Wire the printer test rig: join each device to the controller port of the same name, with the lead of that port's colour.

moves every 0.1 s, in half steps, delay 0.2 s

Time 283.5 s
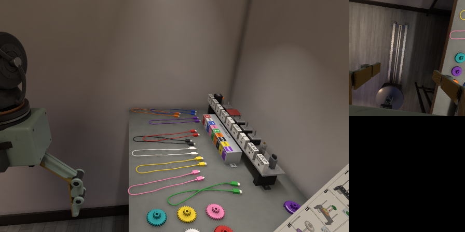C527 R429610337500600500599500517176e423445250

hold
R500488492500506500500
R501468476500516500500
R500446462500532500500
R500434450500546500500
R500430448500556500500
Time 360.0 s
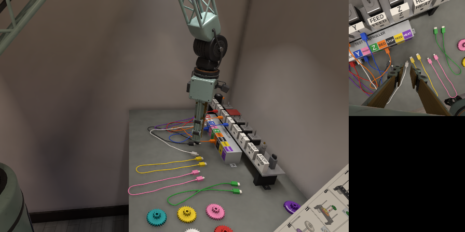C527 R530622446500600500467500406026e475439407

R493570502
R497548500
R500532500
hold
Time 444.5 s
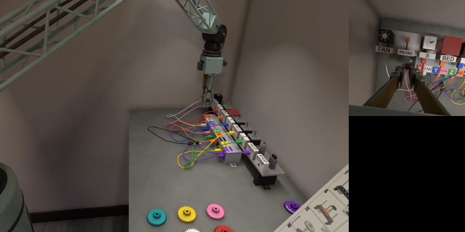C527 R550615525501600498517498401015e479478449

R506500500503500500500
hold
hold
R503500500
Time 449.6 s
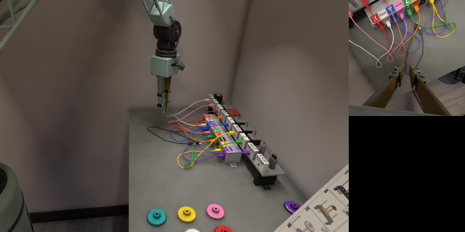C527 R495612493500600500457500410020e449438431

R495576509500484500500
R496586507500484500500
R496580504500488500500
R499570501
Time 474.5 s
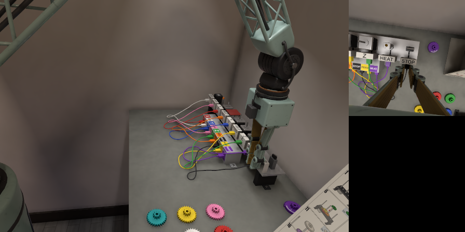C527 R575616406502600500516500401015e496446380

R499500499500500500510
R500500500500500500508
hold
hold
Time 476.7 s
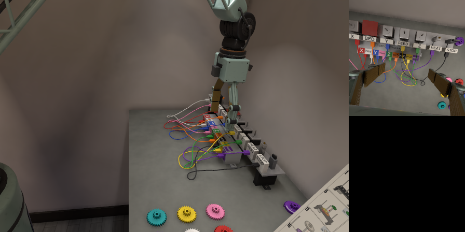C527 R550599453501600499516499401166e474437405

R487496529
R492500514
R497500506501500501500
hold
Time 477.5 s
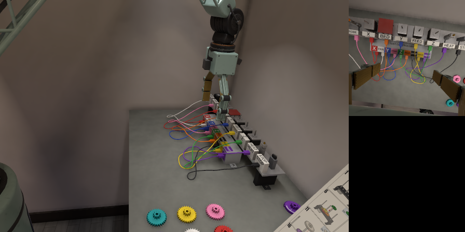C527 R545597462500600500516500401176e472438408

hold
hold
hold
hold
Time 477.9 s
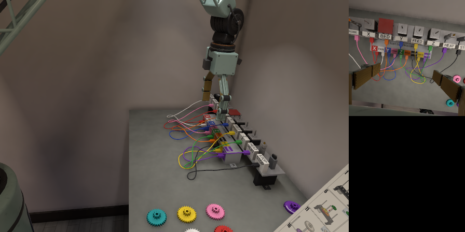C527 R545597462500600500516500401176e472438408

hold
hold
hold
hold
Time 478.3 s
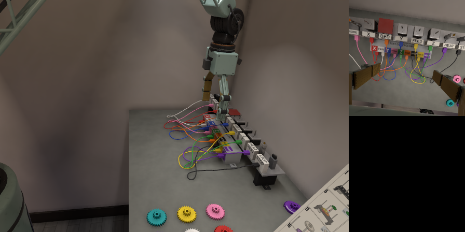C527 R545597462500600500516500401176e472438408

done
